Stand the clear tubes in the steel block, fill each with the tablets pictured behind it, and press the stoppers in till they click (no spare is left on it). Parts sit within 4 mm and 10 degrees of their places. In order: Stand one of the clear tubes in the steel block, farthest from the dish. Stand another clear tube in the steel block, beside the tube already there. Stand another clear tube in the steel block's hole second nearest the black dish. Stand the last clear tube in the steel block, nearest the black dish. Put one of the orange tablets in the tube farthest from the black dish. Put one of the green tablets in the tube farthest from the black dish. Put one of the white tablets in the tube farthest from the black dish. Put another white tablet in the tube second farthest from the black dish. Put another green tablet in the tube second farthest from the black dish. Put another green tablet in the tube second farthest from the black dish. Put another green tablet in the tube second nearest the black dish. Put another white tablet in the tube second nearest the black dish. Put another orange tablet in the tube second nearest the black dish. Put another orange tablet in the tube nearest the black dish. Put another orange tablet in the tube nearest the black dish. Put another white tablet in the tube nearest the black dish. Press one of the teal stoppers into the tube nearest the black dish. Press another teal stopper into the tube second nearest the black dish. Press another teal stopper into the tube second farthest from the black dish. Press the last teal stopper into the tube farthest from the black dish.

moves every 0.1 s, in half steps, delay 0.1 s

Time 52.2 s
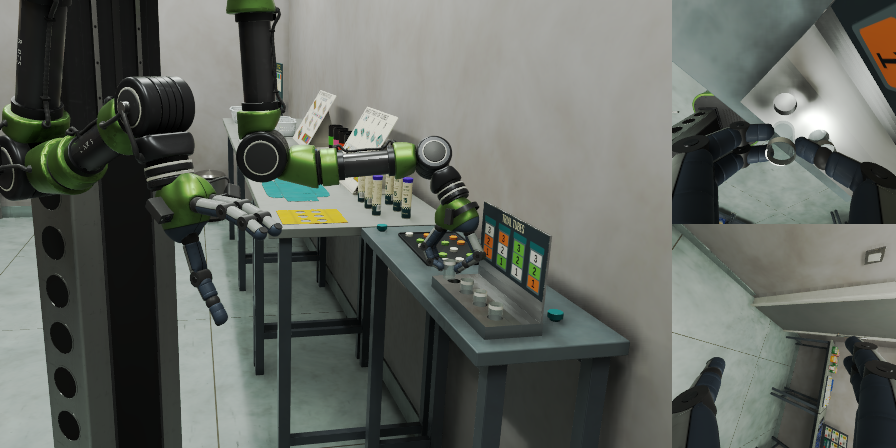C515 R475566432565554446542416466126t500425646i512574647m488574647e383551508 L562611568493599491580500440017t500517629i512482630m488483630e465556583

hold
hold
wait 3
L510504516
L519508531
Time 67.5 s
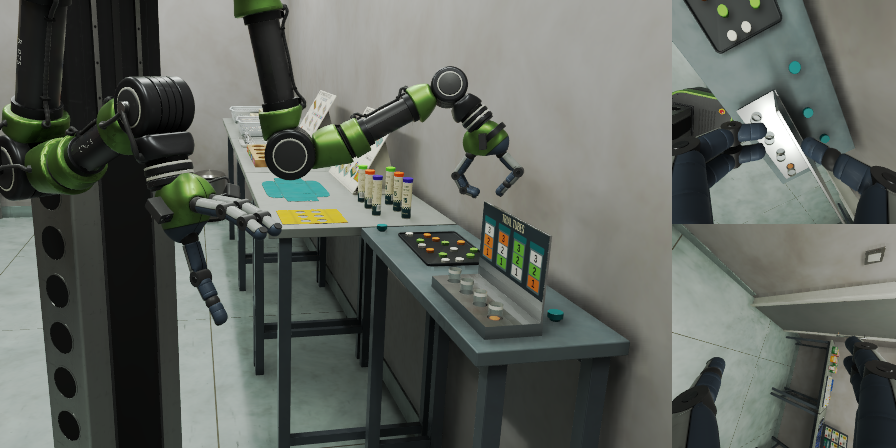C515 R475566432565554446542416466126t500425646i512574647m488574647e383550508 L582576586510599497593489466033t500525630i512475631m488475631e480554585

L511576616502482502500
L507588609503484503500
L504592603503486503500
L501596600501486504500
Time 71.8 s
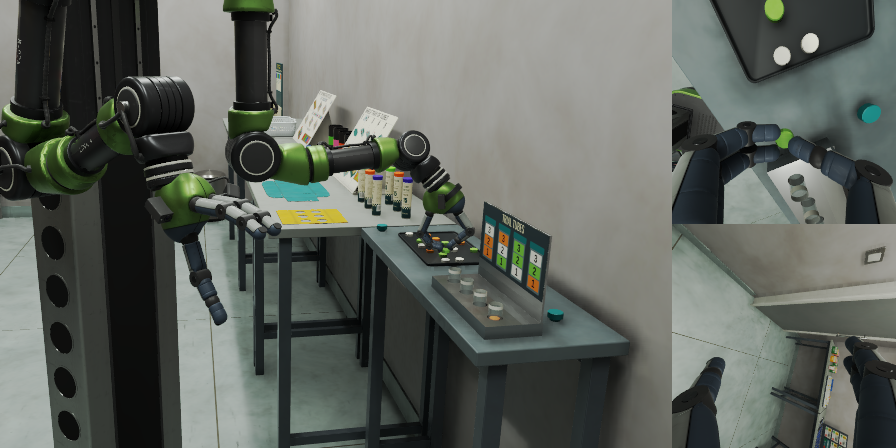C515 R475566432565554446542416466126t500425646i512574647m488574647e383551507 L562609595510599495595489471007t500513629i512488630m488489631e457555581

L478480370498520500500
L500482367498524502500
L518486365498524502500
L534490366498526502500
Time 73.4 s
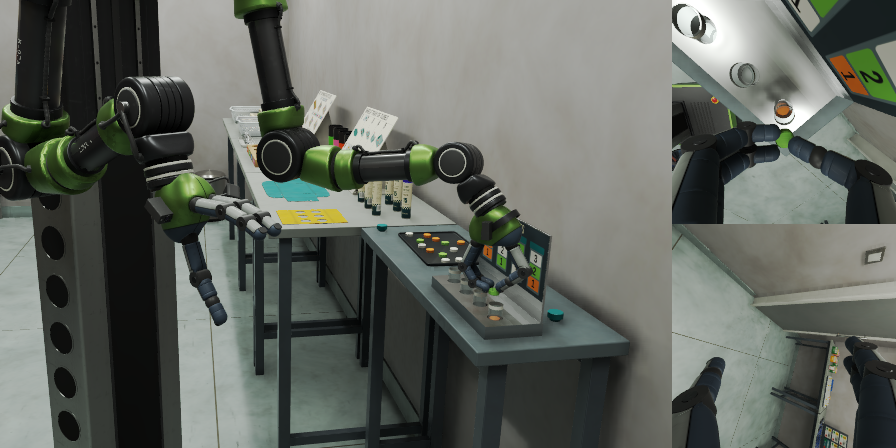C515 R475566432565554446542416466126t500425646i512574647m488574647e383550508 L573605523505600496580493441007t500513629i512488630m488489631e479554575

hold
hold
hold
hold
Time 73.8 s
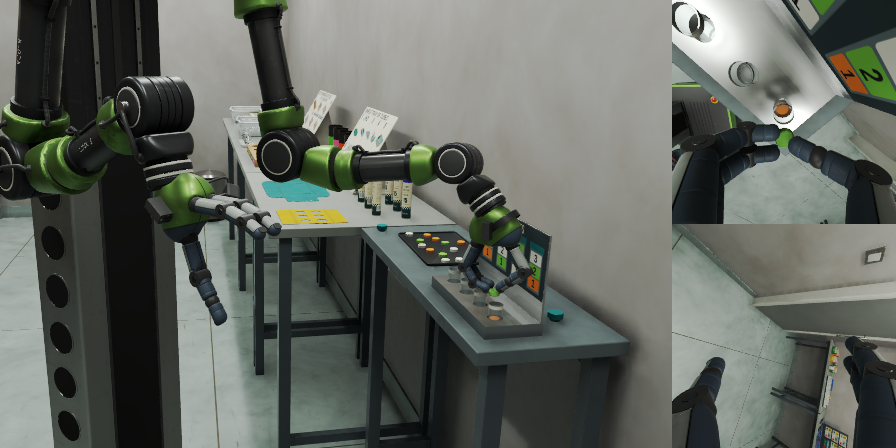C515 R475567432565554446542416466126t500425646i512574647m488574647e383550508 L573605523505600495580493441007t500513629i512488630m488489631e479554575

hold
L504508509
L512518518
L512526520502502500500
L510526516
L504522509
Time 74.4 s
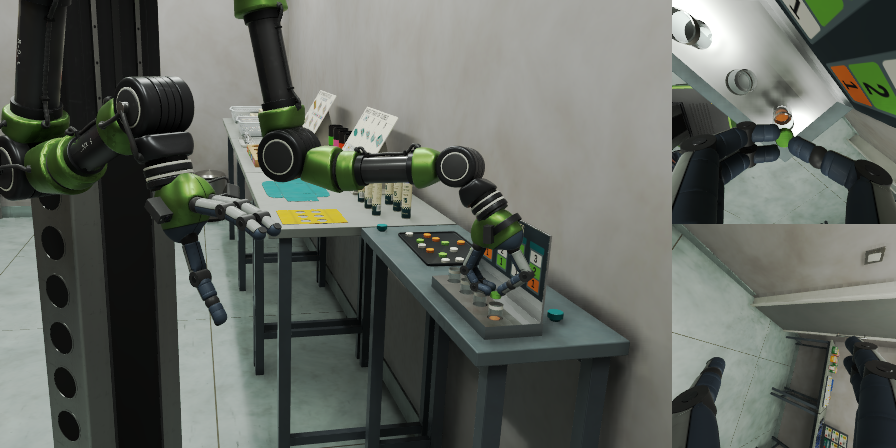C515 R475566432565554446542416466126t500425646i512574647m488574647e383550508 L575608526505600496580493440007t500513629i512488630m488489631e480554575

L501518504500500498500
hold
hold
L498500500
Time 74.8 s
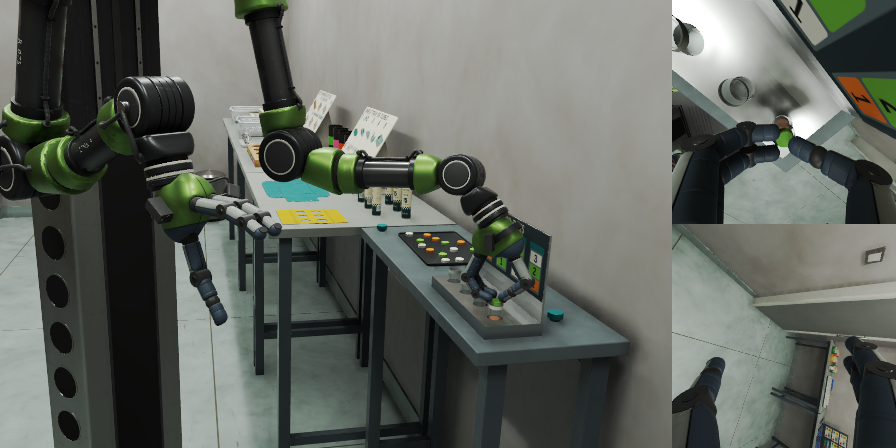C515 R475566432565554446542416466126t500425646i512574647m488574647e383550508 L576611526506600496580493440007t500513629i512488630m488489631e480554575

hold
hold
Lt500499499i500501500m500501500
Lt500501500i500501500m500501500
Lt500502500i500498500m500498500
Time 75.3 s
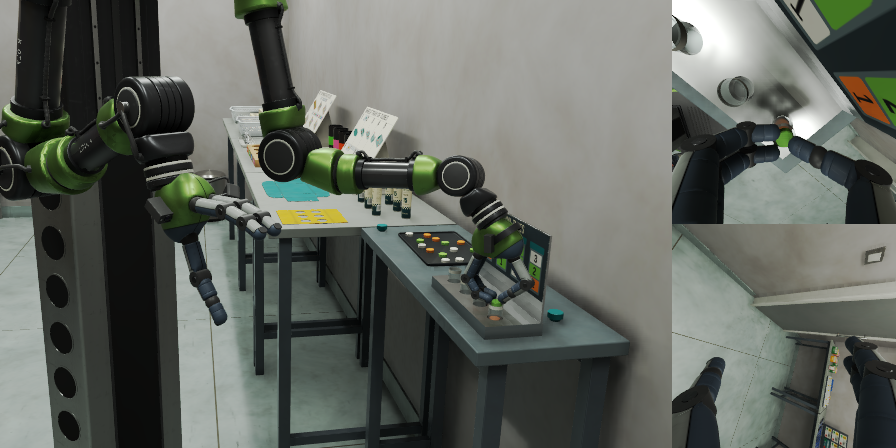C515 R475567432565554446542416466126t500425646i512574647m488574647e383550508 L576611526506600496580493440007t500513629i512488630m488489631e480554575

Lt500503500i500497500m500497500
Lt500507500i500492500m500491500
Lt500511500i500489500m500487500
hold
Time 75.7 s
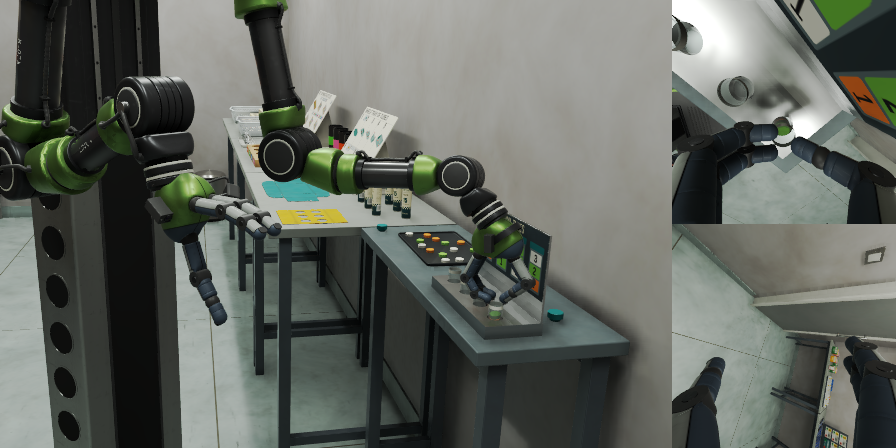C515 R475566432565554446542416466126t500425646i512574647m488574647e383550508 L576611526506600496580493440017t500518629i512483630m488484631e480554575

hold
hold
hold
L498492500
L498482500
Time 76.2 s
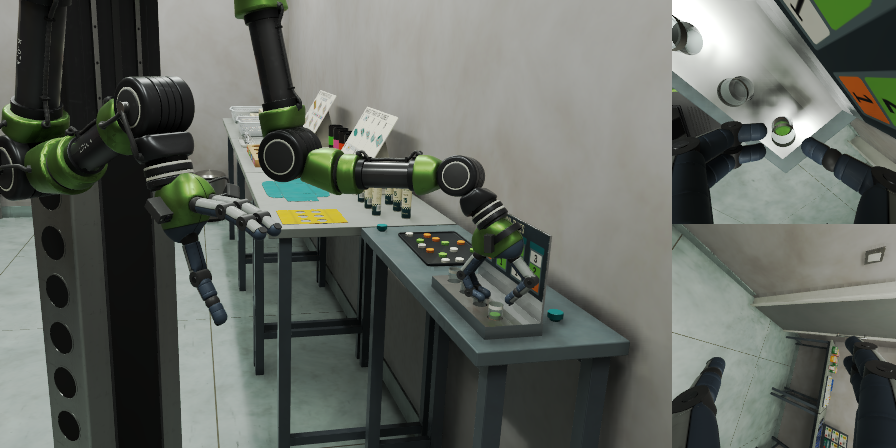C515 R475566432565554446542416466126t500425646i512574647m488574647e383550508 L576611526506600496580493440033t500525629i512476630m488475631e480554575

L492476512
L480476531500498498500
L466482561501496496500
L456492589501494494500
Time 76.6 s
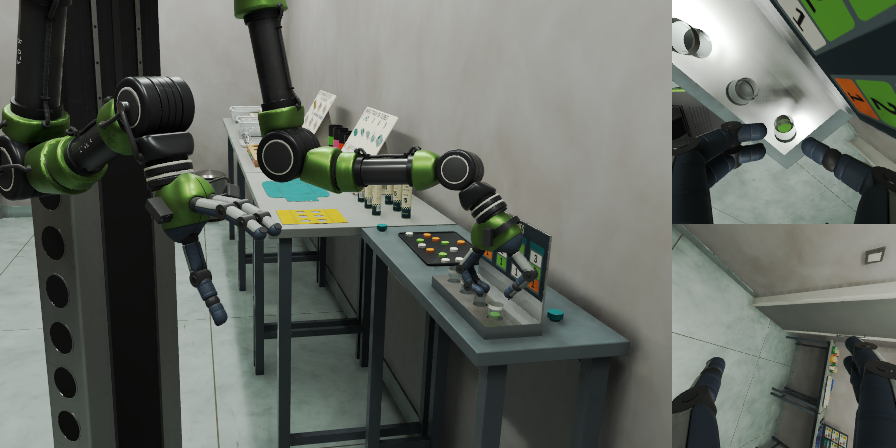C515 R475567432565554446542416466126t500425646i512574647m488574647e383550508 L574607529506600496580492441033t500525629i512476630m488475631e476555577

L455498614
L463500629501496496500
L476498636502496498500
L489498639
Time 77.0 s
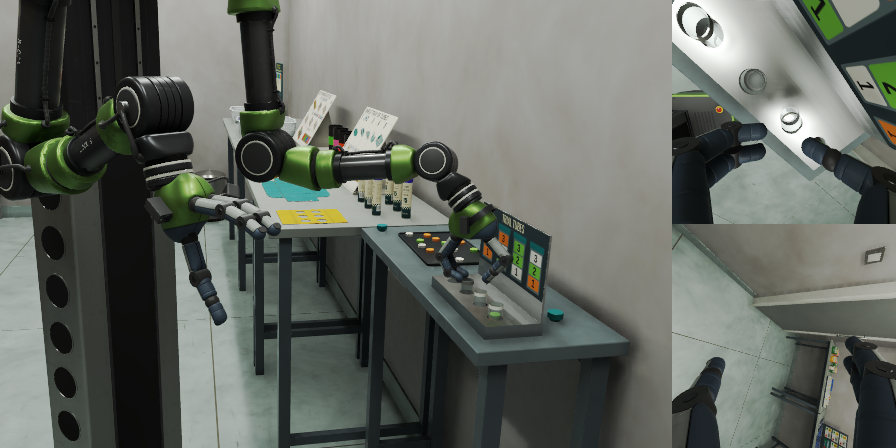C515 R475566432565554446542416466126t500425646i512574647m488574647e383550508 L567607548510599496581490443033t500525629i512476630m488475631e463556583

L494500641500498502500
L490502641500500502500
L477506640
L469508638502502500500
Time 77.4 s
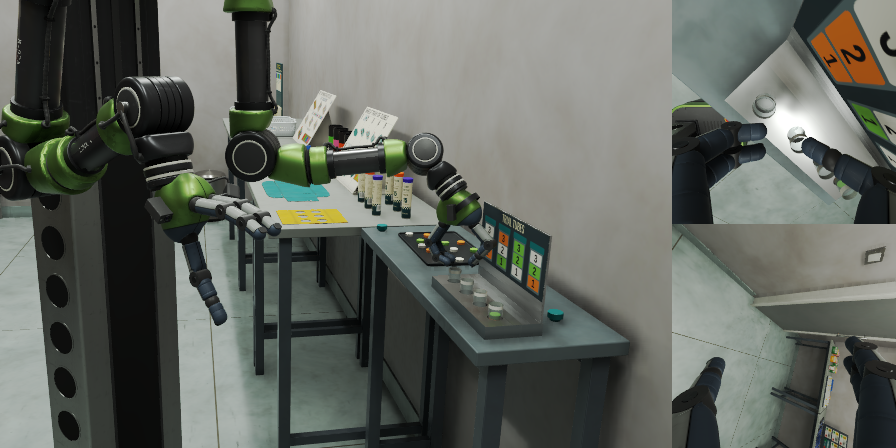C515 R475567432565554446542416466126t500425646i512574647m488574647e383551508 L566607572509600496582490444033t500525629i512476630m488475631e460556583

L471512637502502500500
L480516635502504500500
L497520636500504502500
L517518633501504504500
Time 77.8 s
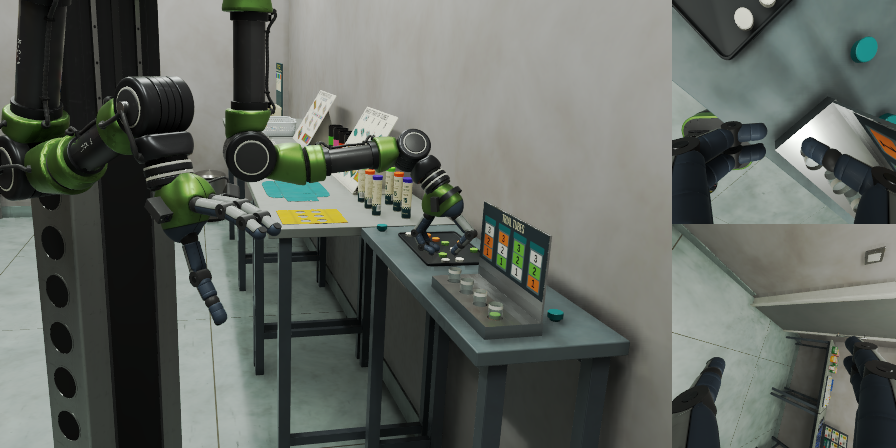C515 R475566432565554446542416466126t500425646i512574647m488574647e383551508 L562609595509599496581490442033t500525629i512476630m488475631e461556582

L531514624501504506500
L538510608
L532512583501502504500
L522520553
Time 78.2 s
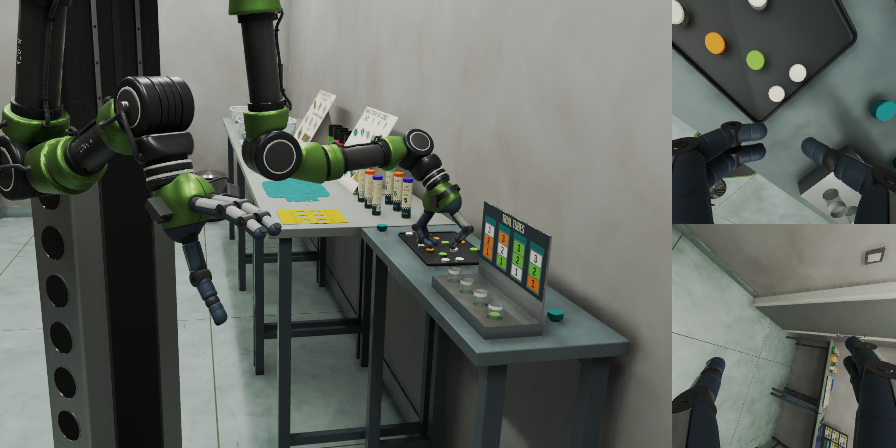C515 R475566432565554446542416466126t500425646i512574647m488574647e383551508 L567612615507600496580492440033t500525629i512476630m488475631e474555589

L510520528
L502514510
hold
hold
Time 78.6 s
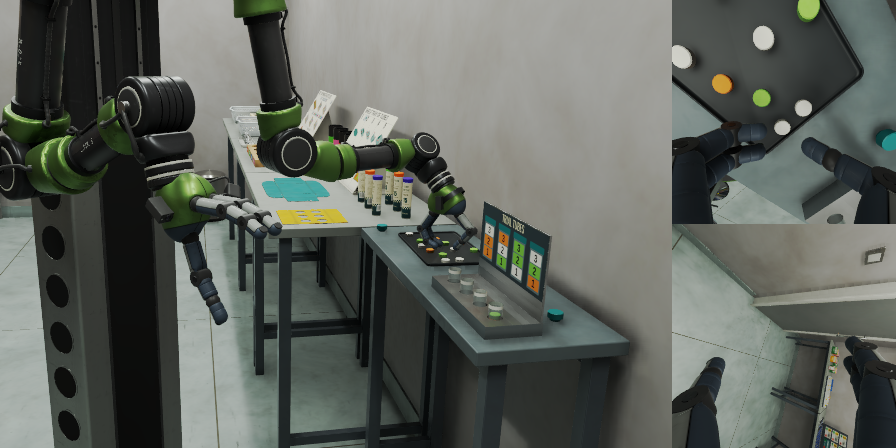C515 R475566432565554446542416466126t500425646i512574647m488574647e383551508 L569615621506600496580493440033t500525629i512476630m488475631e477554591

hold
hold
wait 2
L498518498t500496501i500505501m500505500
L498536498i500505501
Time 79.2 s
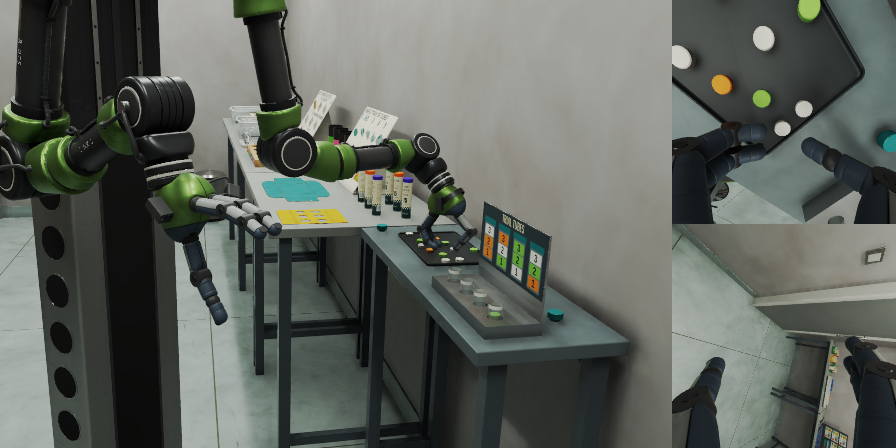C515 R475566432565554446542416466126t500425646i512574647m488574647e383551508 L569616620506600496580493440031t500525629i512476631m488476631e477554591

L496540499t500495500i500505500m500505500
L498528500t500495500i500506500m500505500
L498514500500500500500t500495500i500506500m500505500
Lt500495500i500505500m500505500
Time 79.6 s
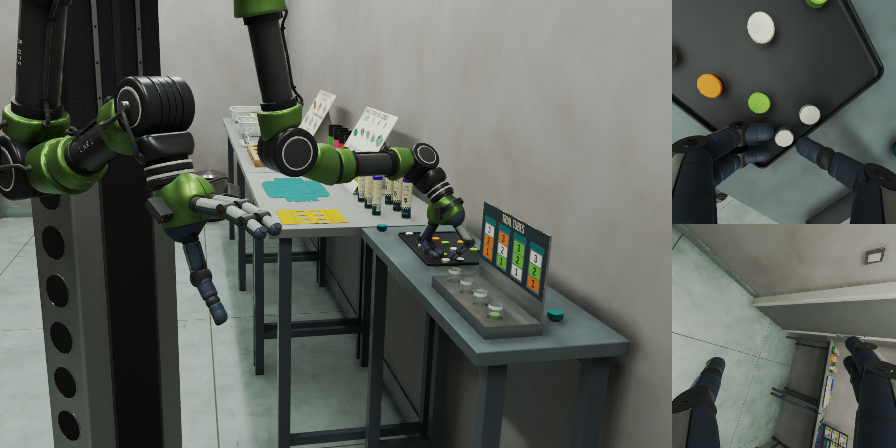C515 R475566432565554446542416466126t500425646i512574647m488574647e383551508 L569622620506600496580493440018t500518630i512483631m488482631e477554591

Lt500495500i500506500m500505500
Lt500495500i500506500m500505500
Lt500495500i500506500m500505500
Lt500499500i500501499m500501500
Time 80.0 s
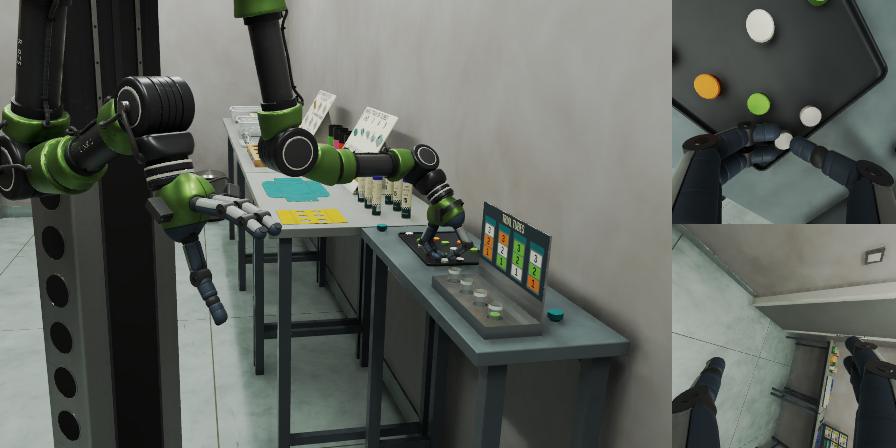C515 R475566432565554446542416466126t500425646i512574647m488574647e383551508 L569622620506600496580493440007t500513630i512489632m488487631e477554591

Lt500499498i500502498m500501498
Lt500497498m500502498
L498494500t500498499i500501499m500501499
L498484498i500502499m500502499
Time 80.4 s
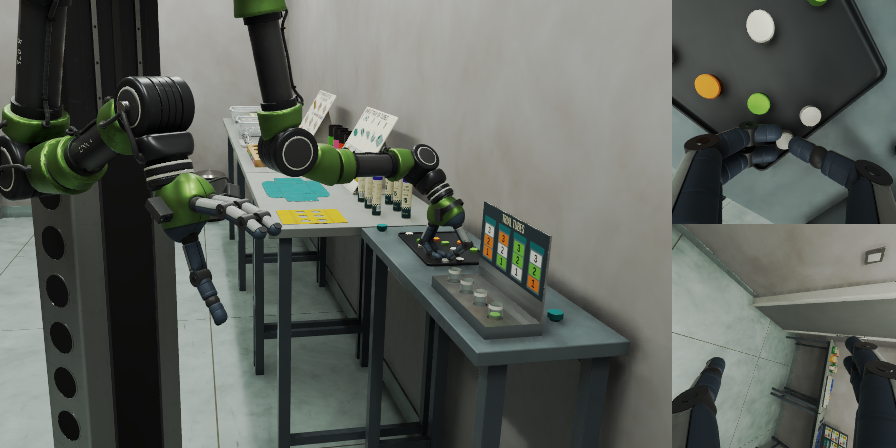C515 R475566432565554446542416466126t500425646i512574647m488574647e383551508 L569622620506600496580493440007t500513629i512490631m488488630e477554591

L493472487
L489464470500502500500
L481458441502504500500
L475456415503506497500
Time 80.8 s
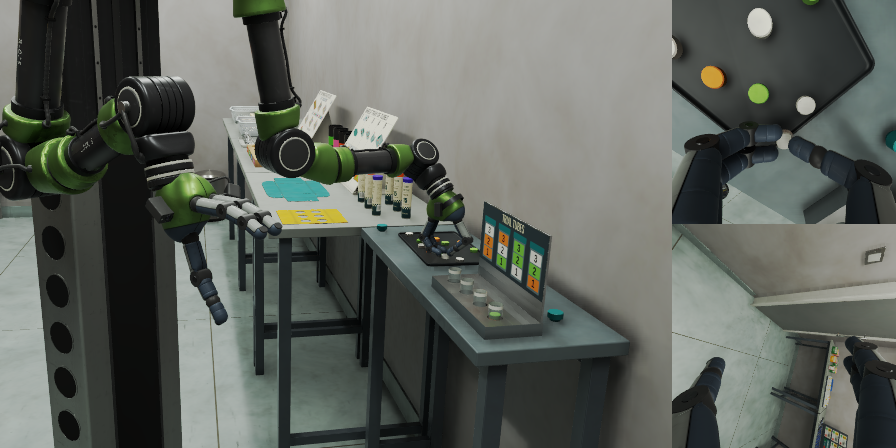C515 R475566432565554446542416466126t500425646i512574647m488574647e383551508 L568617616506600496579493440007t500513629i512490631m488488630e474555589

L471454396503508497500
L475452385503508497500
L482450379502508498500t500497498
L491450375502506498500
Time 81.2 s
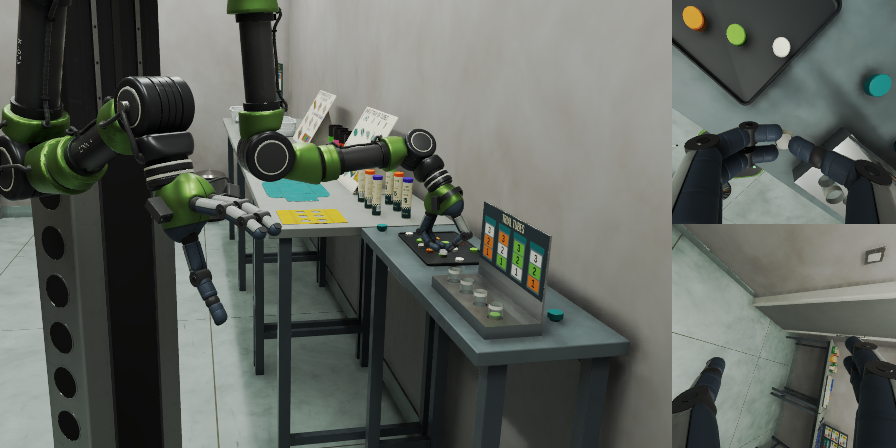C515 R475566432565554446542416466126t500425646i512574647m488574647e383551507 L564609598507600499577494436007t500513629i512490631m488488630e464556583

L501454375
L507460374500500500500
L513466372
L517474371498498500500
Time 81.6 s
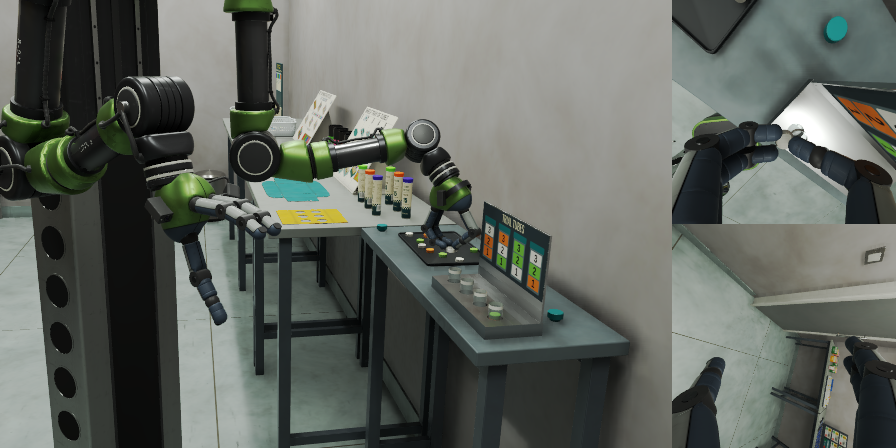C515 R475566432565554446542416466126t500425646i512574647m488574647e383551508 L565602576507600500576494435007t500513629i512490631m488488630e462556583

L521482371
L523492370496498501500
L523500370
L523506370495498503500
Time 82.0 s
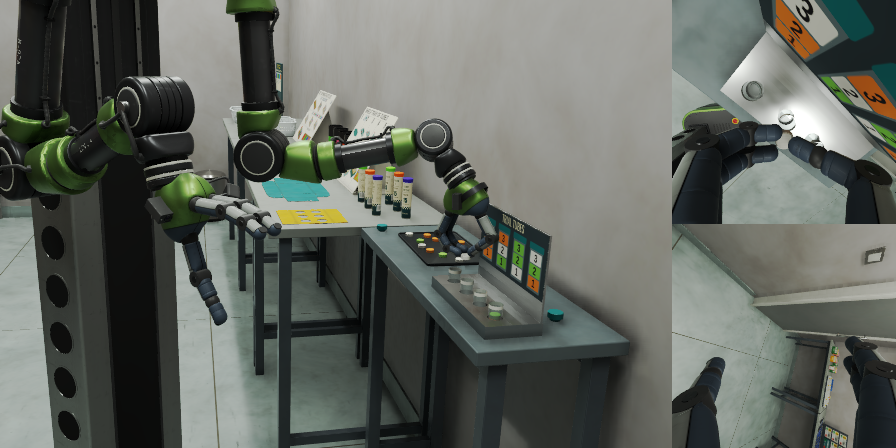C515 R475566432565554446542416466126t500425646i512574647m488574647e383551508 L569600554507600499577494436007t500513629i512490631m488488630e467556582

L521510371
L518510375494496501500
L513510391496494501500
L509510408496492499500
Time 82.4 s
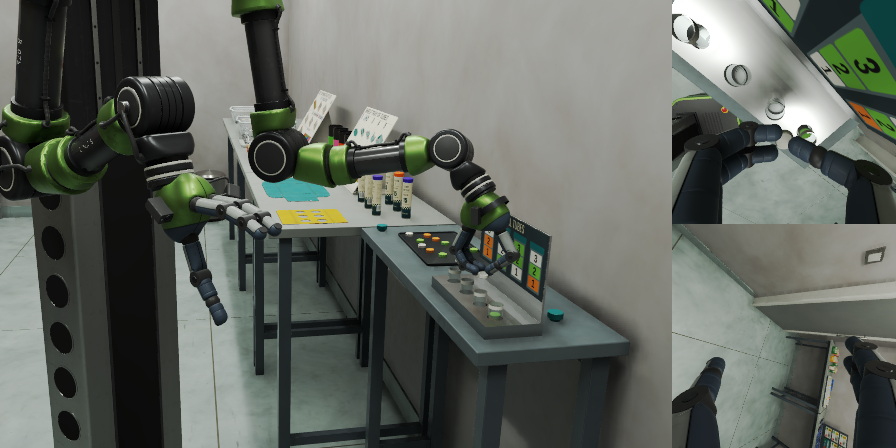C515 R475567432565554446542416466126t500425646i512574647m488574647e383551508 L572602533505600497578494438007t500513629i512490631m488488630e476555578

L504512436
L503514456498496498500
L502510479
hold
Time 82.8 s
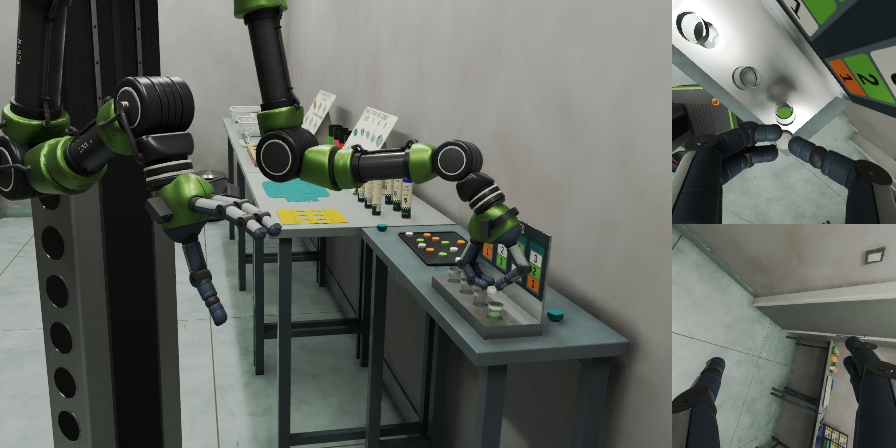C515 R475566432565554446542416466126t500425646i512574647m488574647e383550508 L573604523506600496580493440007t500513629i512490631m488488630e479554575

hold
L498500500
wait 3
L505508511
L511518520
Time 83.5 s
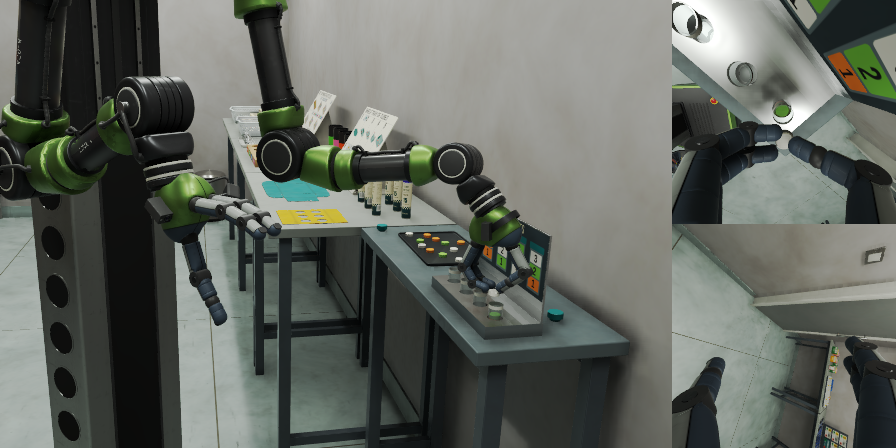C515 R475567432565554446542416466126t500425646i512574647m488574647e383550508 L573605523506600496580493440007t500513629i512490631m488488630e479554575

L513526524
L510526518500498500500
L506522511
L501518504
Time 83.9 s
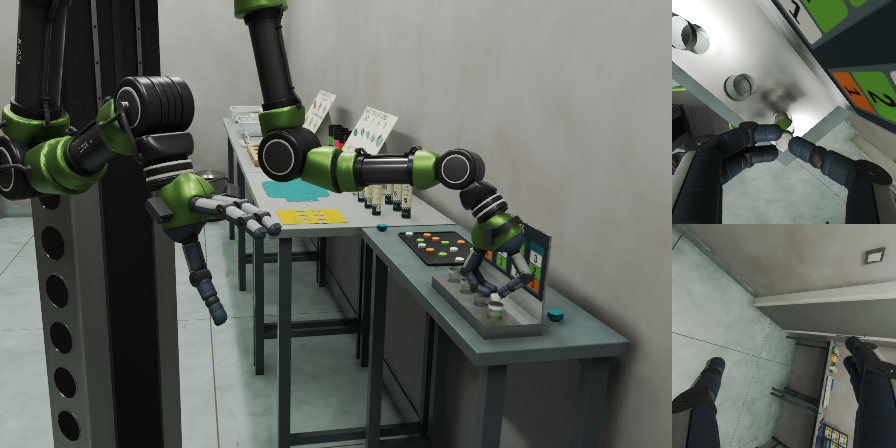C515 R475566432565554446542416466126t500425646i512574647m488574647e383550508 L576609526506600496580493440007t500513629i512490631m488488630e480554575

hold
L498504500
hold
Lt500496498i500501500
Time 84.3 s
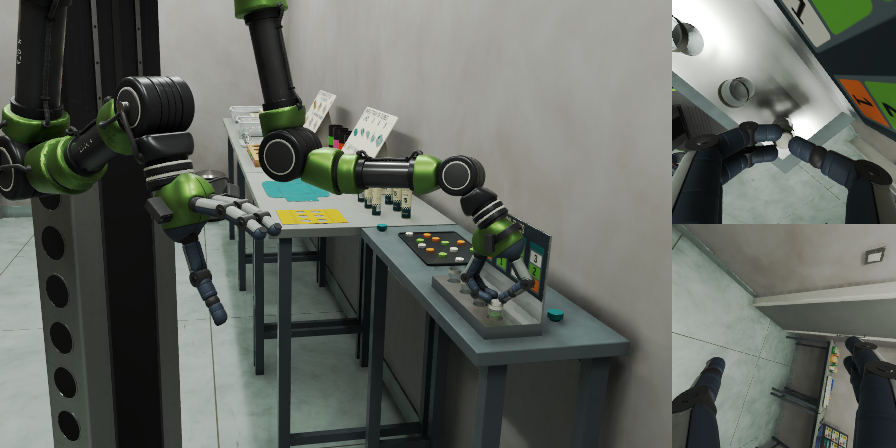C515 R475566432565554446542416466126t500425646i512574647m488574647e383550508 L576611527506600496580493441007t500513629i512490631m488488630e480554575

hold
hold
Lt500498499m500501500
Lt500501500i500501499m500501500
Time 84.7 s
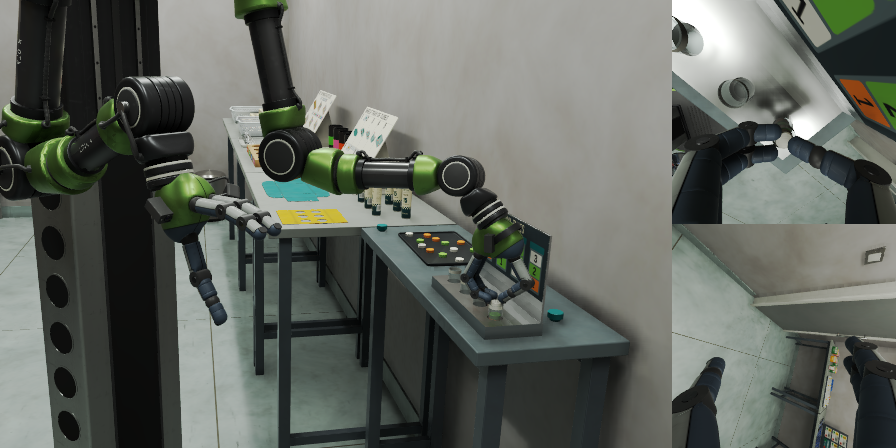C515 R475566432565554446542416466126t500425646i512574647m488574647e383550508 L576611527506600496580493441007t500512629i512489631m488487630e480554575

Lt500502500i500499499m500499500
Lt500504500i500497500m500497500
Lt500506500i500492500m500494500
Lt500511500i500487500m500489500
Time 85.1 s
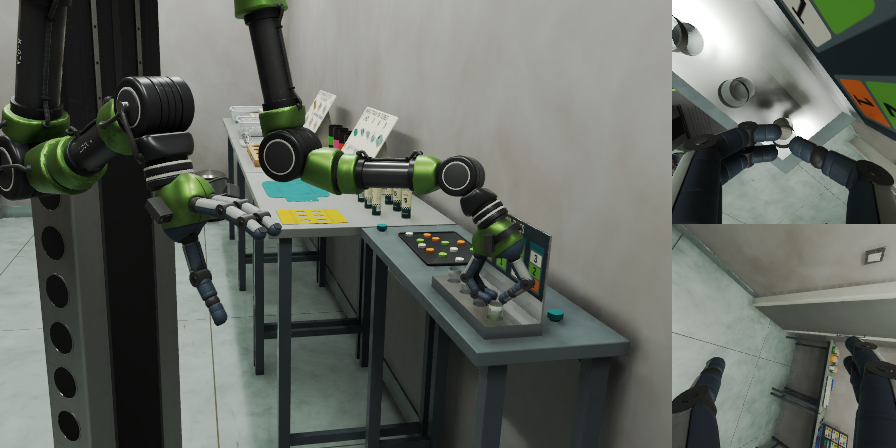C515 R475566432565554446542416466126t500425646i512574647m488574647e383550508 L576611527506600496580493441011t500515629i512487631m488486631e480554575

hold
hold
hold
hold
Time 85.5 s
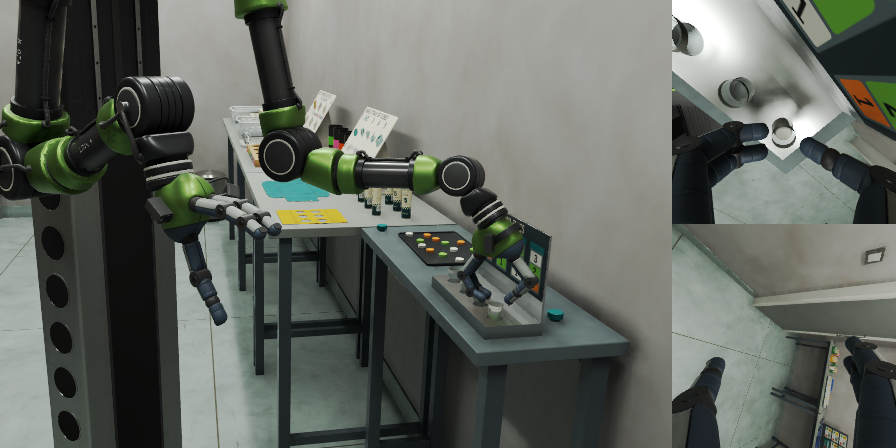C515 R475566432565554446542416466126t500425646i512574647m488574647e383550508 L576611527506600496580493441032t500525629i512476631m488476631e480554575

L498492500
L498482500
L492472512
L482466531500496498500
L468464558501492496500
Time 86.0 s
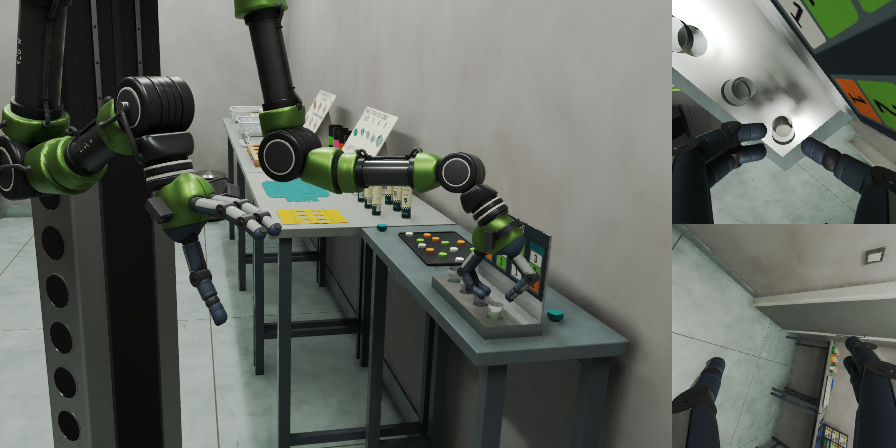C515 R475567432565554446542416466126t500425646i512574647m488574647e383550508 L575608527506600496580493441032t500525629i512475631m488476631e478554576

L457462585501490494500
L449460605501488494500
L450458617499488494500
L457456622499488496500
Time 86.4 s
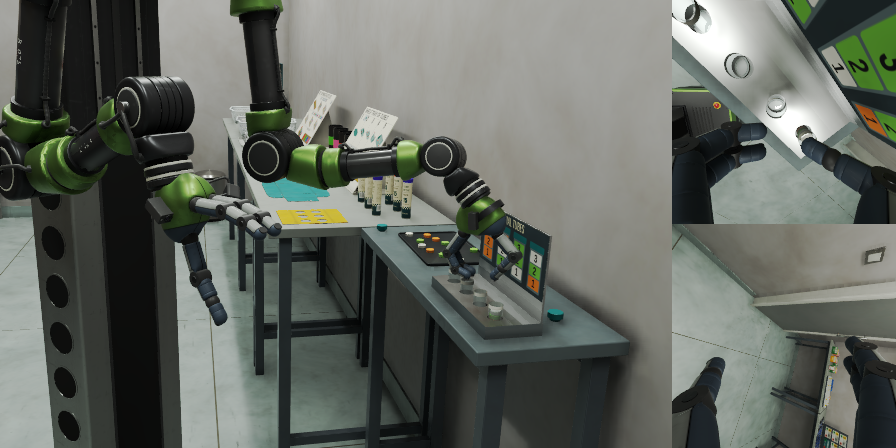C515 R475566432565554446542416466126t500425646i512574647m488574647e383550508 L569602541510599496583490446032t500525629i512475631m488476631e465556582

L466454624500488498500
L476450626500490498500
L483450629
L490454631498496498500
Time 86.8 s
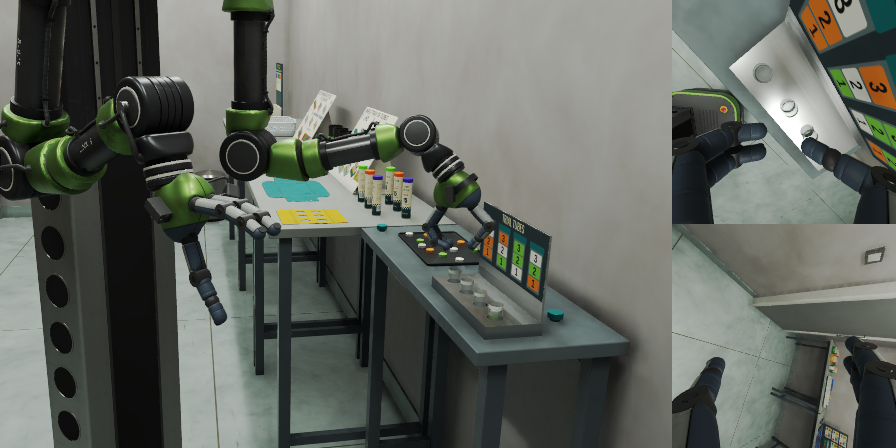C515 R475566432565554446542416466126t500425646i512574647m488574647e383551508 L563594562512599496586488451032t500525629i512475631m488476631e456555584

L494462634
L495474636498498500500
L497486638
L501502637
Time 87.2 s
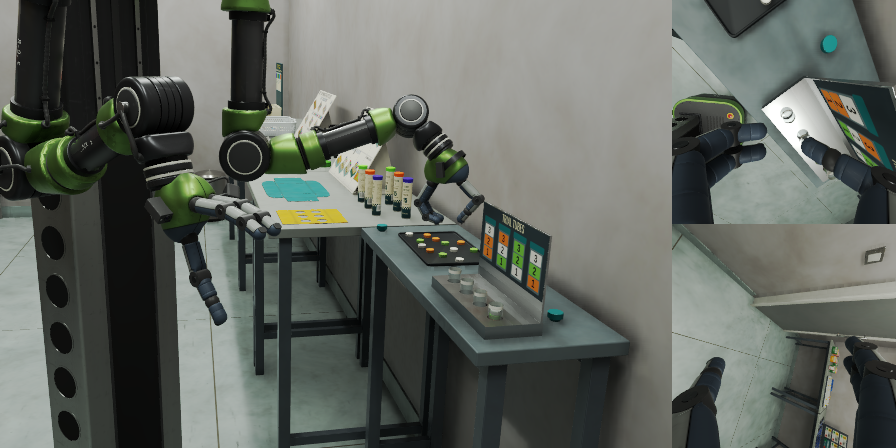C515 R475566432565554446542416466126t500425646i512574647m488574647e383551508 L562588585512599494587486453032t500525629i512475631m488476631e458556582

L508518633
L520536629502502502500
L530552620503502503500
L541564614503502505500
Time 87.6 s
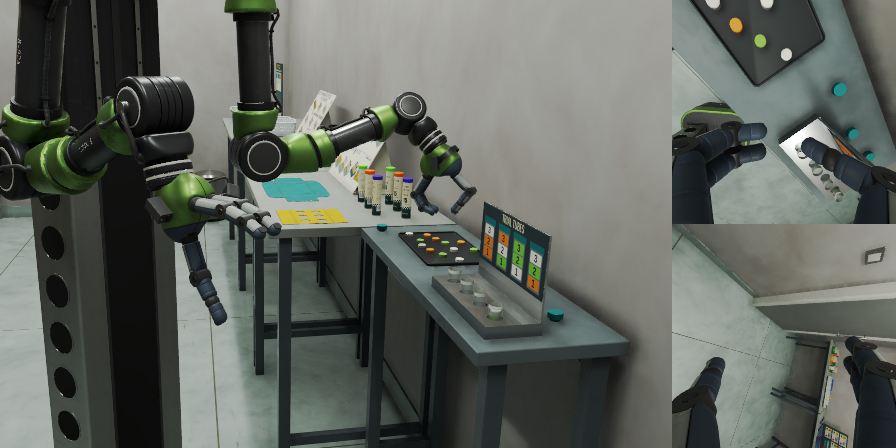C515 R475566432565554446542416466126t500425646i512574647m488574647e383551508 L564591608512599494587487452032t500525629i512475631m488476631e467556585

L546572609504504507500
L546570607506504507500
L542566608505504505500
L537558603503504503500
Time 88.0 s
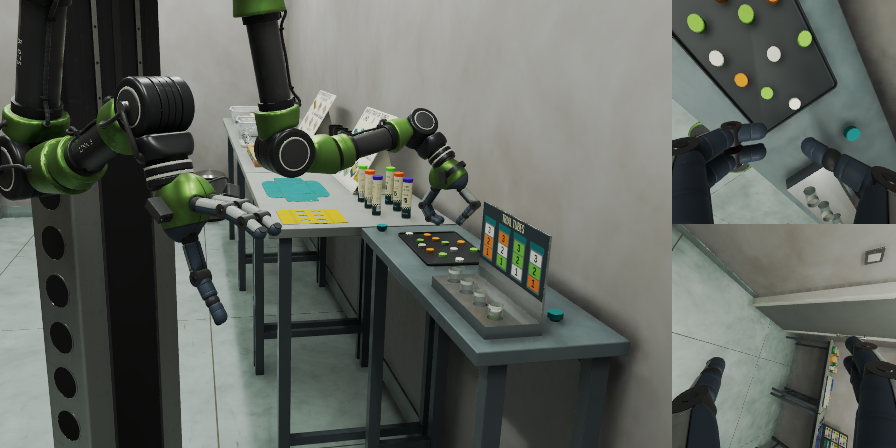C515 R475566432565554446542416466126t500425646i512574647m488574647e383551508 L572603626507600496586491450032t500525629i512475631m488476631e480553594

L528550592502504502500
L519542570
L509536543502502500500
L503528522
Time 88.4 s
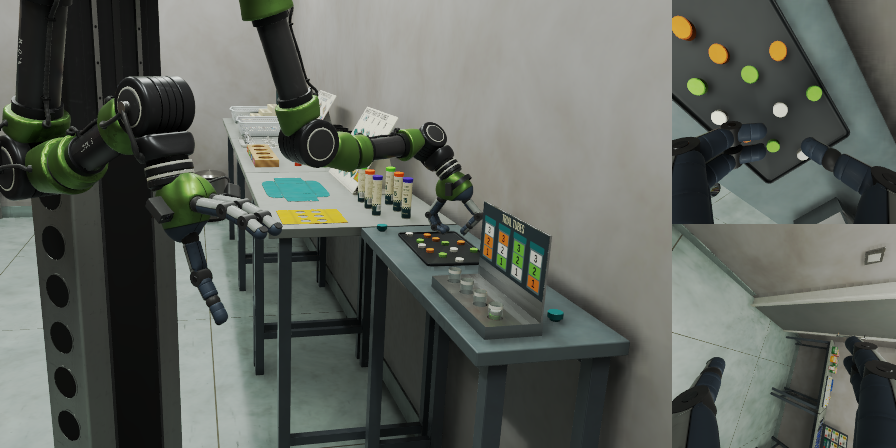C515 R475566432565554446542416466126t500425646i512574647m488574647e383551508 L577612641506600496585493448032t500525629i512475631m488476631e489550602

hold
hold
hold
hold
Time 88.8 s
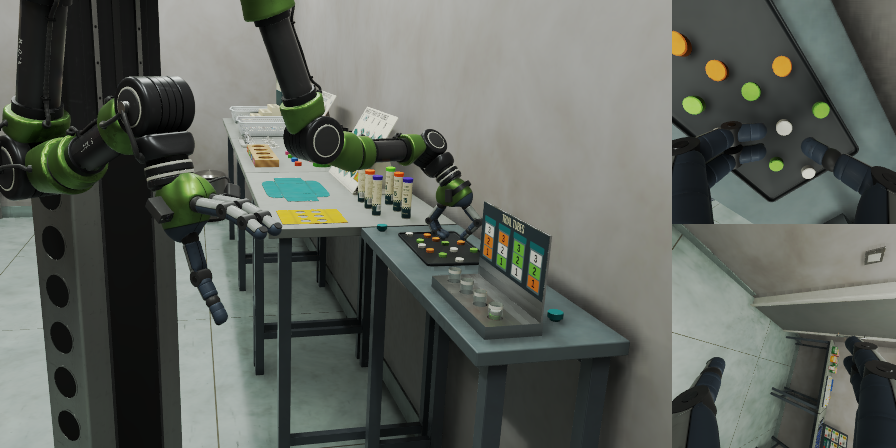C515 R475566432565554446542416466126t500425646i512574647m488574647e383551508 L577615643506600497585493448032t500525629i512475631m488476631e490549603

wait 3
L498518498500502500500t500496501i500505500m500505500
L500534498
L500540500t500495500i500505500m500505500
L500528500t500495500i500505500m500505500
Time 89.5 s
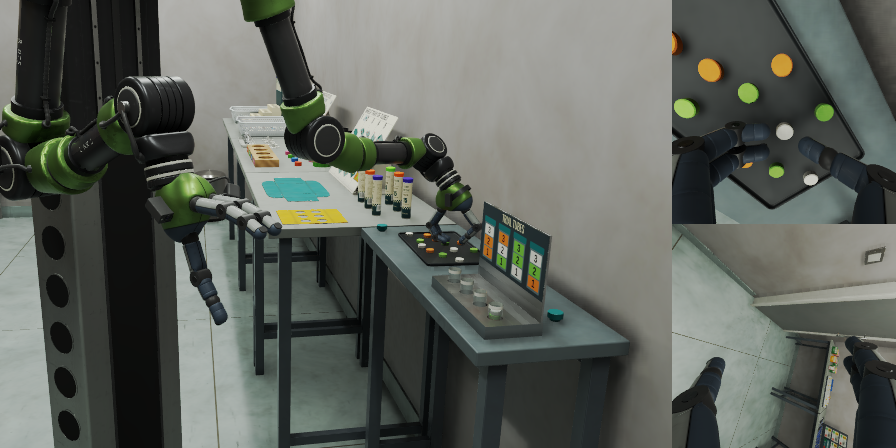C515 R475566432565554446542416466126t500425646i512574647m488574647e383551508 L577620643506600496585493447024t500521630i512480631m488480631e491549604

L498514500t500495500i500505500m500505500
Lt500495500i500505500m500505500
Lt500495500i500505500m500505500
Lt500495500i500505500m500505500
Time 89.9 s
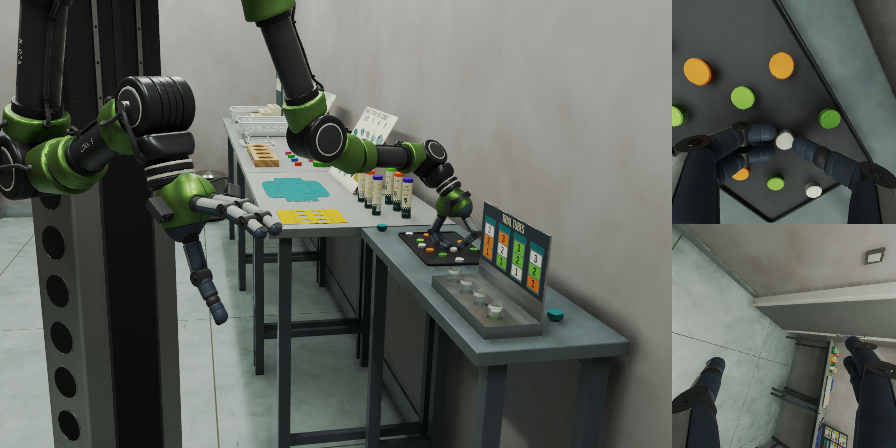C515 R475566432565554446542416466126t500425646i512574647m488574647e383551508 L577622643506600496585493447012t500515630i512486631m488486631e491549604

Lt500495500i500505500m500505500
Lt500500499i500505500m500500499
Lt500498499i500501499m500502499
Lt500497498i500502498m500503498
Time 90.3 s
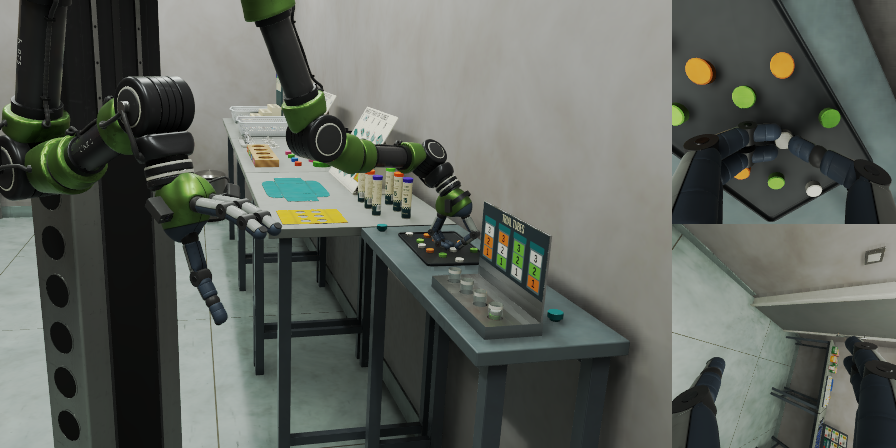C515 R475566432565554446542416466126t500425646i512574647m488574647e383551508 L577622643506600497585493447007t500513629i512489631m488487631e491549604

L498492498t500498499i500500499m500502499
L497484497t500498499
L495474485
L489466468500498500500t500497499i500501499m500503499
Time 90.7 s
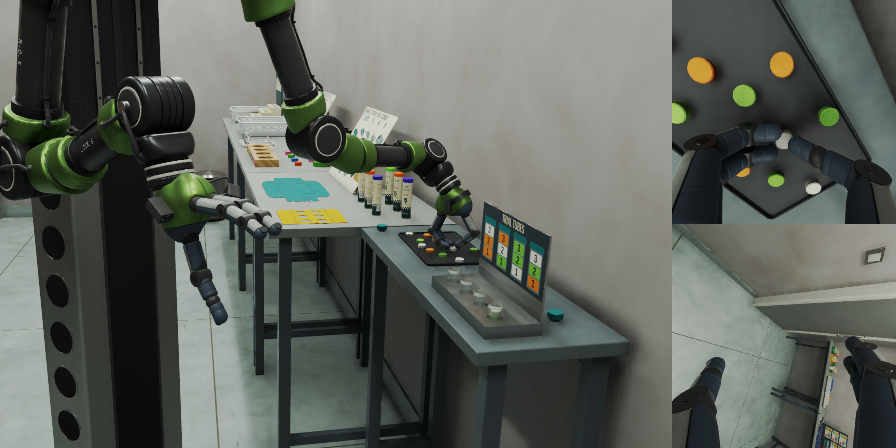C515 R475566432565554446542416466126t500425646i512574647m488574647e383551508 L577620643506600496585493447007t500512629i512489630m488487631e491549603

L480466435502496502500
L471468404504494501500
L462472381504494501500
L458474372504494501500
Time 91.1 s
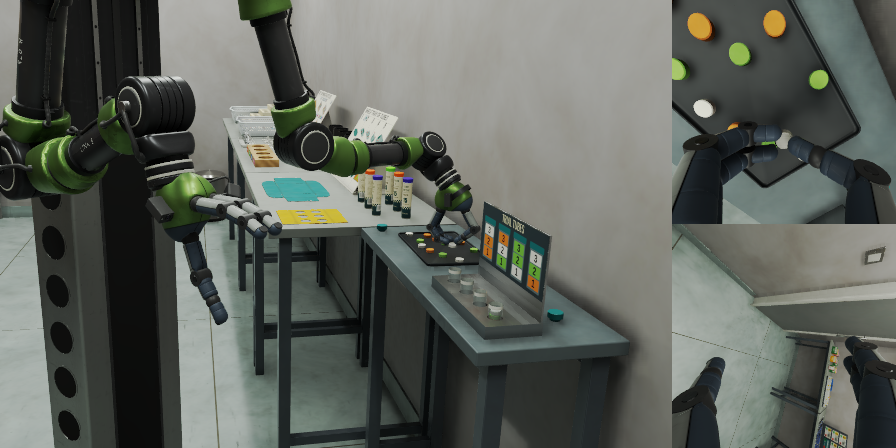C515 R475566432565554446542416466126t500425646i512574647m488574647e383551508 L573615629505600499586495449007t500512629i512489630m488487631e481553594

L453476369504496499500t500497498m500504498
L451476367504496499500
L447474370
L450472372498498498500
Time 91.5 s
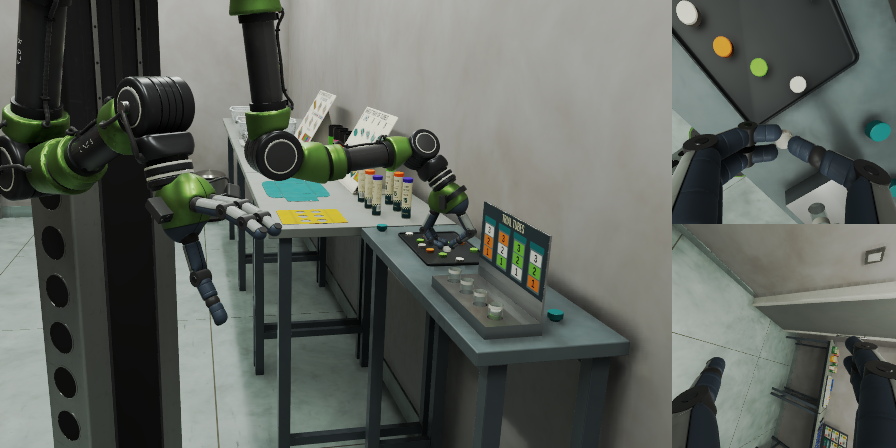C515 R475566432565554446542416466126t500425646i512574647m488574647e383551507 L566611607505600502587496452007t500512629i512489630m488487631e466556584

L459472370
L475474366
L497478364496502501500
L515482364496504501500
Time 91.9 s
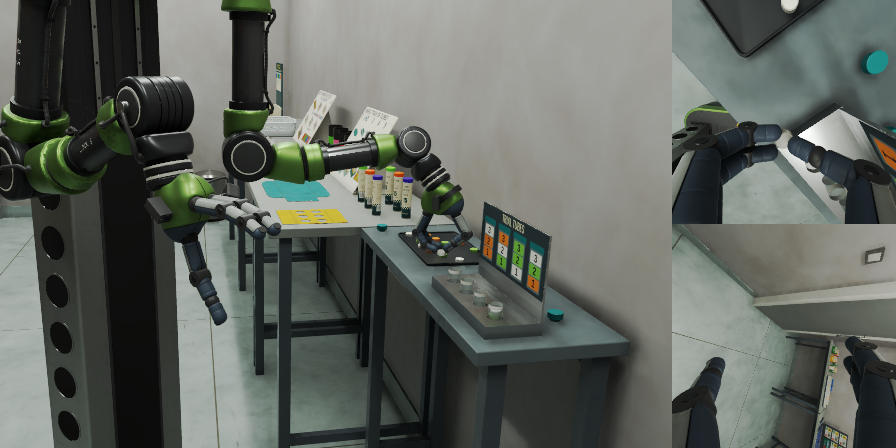C515 R475566432565554446542416466126t500425646i512574647m488574647e383551507 L561606584506600501588495452007t500512629i512489630m488487631e457555582

L528486363
L531488362496506501500
L530488365
L526488367496506499500
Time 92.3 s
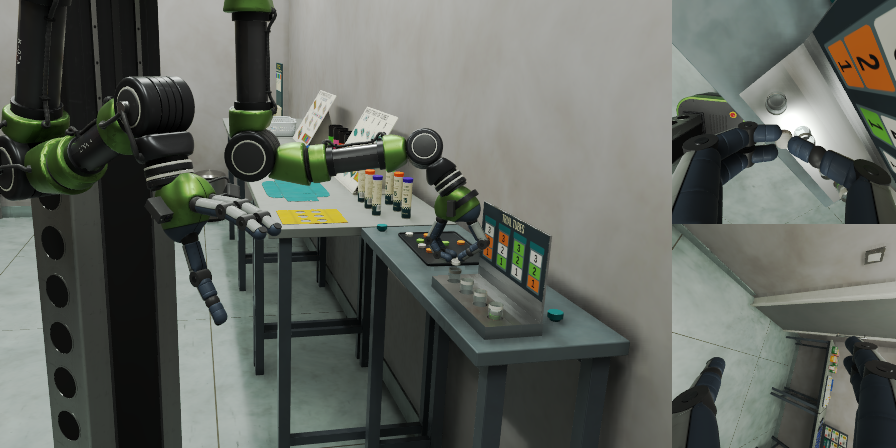C515 R475566432565554446542416466126t500425646i512574647m488574647e383551508 L566604561505600499586495449007t500512629i512489630m488487631e463556583

L519490381496504499500
L515494399496504499500
L511500426
L505506450
